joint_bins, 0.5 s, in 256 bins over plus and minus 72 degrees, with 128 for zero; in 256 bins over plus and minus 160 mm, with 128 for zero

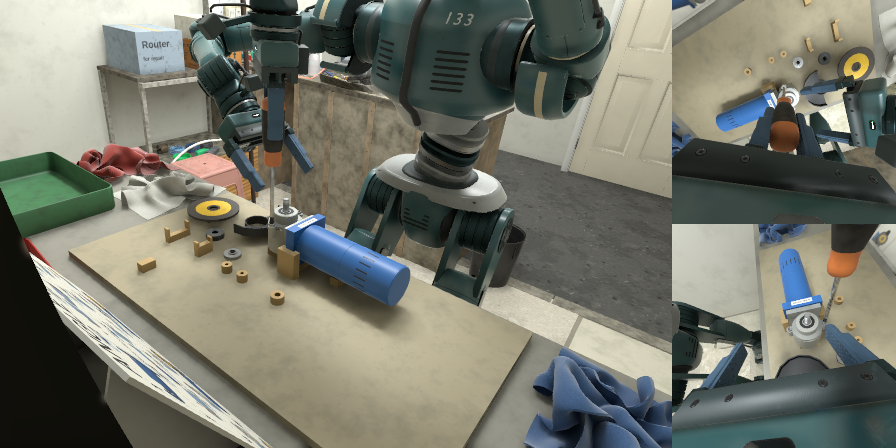R joints 66 68 -80 127 -69 46 -48, 347 -108 136, 0 77 -64, 100 1 0, 110. L joints 122 1 -110 85 -56 77 37, 418 -60 243, 1 0 -100, -60 -80 0, 29. Torso joints 422. Base. Camera 875 406 438, -71 -52 -47, -62 78 7

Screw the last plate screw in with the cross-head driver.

128 128 128 128 128 128 128 255 118 131 140 128 116 138 35 0 128 128 128 128
